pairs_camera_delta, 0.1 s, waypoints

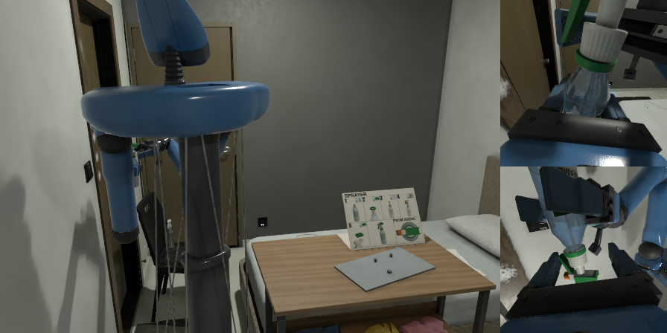R -564 -64 1743, -60 28 -75, 80 23 -55, 89. L -580 6 1805, -1 -13 99, 100 8 2, 57. Base. Camera 1735, -2 -96 -27

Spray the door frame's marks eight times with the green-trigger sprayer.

R: position x=-26 y=-69 z=-19 rotation rx=+1.3 ry=-1.0 rz=+4.1 grip=-1 | L: position x=-15 y=-71 z=-14 rotation rx=+1.1 ry=-1.0 rz=+3.3 grip=-11 | base forward=+0 left=+0 turn_left=+0.0
